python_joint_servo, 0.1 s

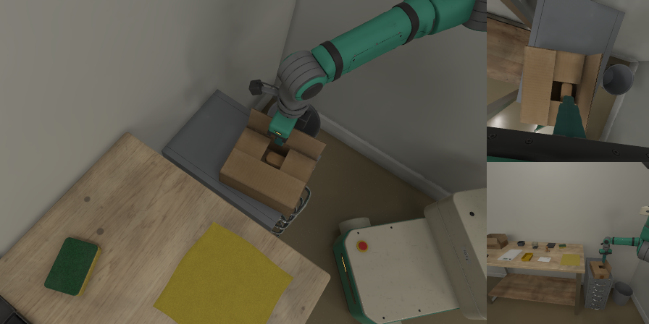R joints 93 78 -106 106 73 -80 54, 442 -352 774, -3 -1 -100, -60 -80 2, 0. Camera 667 23 1572, -14 -37 -92, -98 17 8
arm.servo_j([1.616, 1.356, -1.856, 1.857, 1.278, -1.394, 0.947])
arm.gripper.move(0.000)

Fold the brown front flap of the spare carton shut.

arm.servo_j([1.676, 1.393, -1.819, 1.893, 1.321, -1.405, 0.906])
arm.gripper.move(0.001)
